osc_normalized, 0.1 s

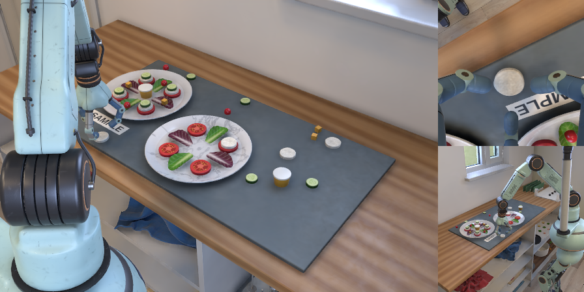R 328 367 40, 1 0 -100, 83 56 1, 49, tips 0 -33 133, 28 16 133, -28 17 134. Base. Camera -267 -574 829, 59 51 -63, 65 -76 -2

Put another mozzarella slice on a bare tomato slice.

[-0.004, 0.000, -0.055, 0.000, 0.000, 0.000, 0.31, 0.000, 0.000, 0.000, 0.000, 0.000, 0.000, 0.000, 0.000, 0.000, 0.000, 0.000, 0.000]
